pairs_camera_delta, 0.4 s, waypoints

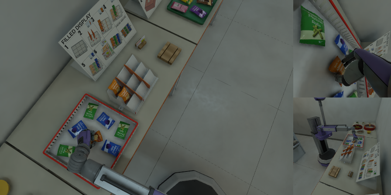R -280 216 1063, 36 15 92, -52 -79 33, 30, tips 18 29 122, 21 75 124, 4 74 124, -9 32 78, -18 32 71. Base. Camera 1097, 1 -34 -94

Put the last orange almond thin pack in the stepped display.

position x=+0 y=+0 z=+0 grip=-11 thumb thumb_x=+0 thumb_y=+1 thumb_z=+0 index index_x=+0 index_y=-11 index_z=-1 middle middle_x=+0 middle_y=-9 middle_z=-1 ring ring_x=+0 ring_y=+0 ring_z=-1 little little_x=+0 little_y=+0 little_z=+1
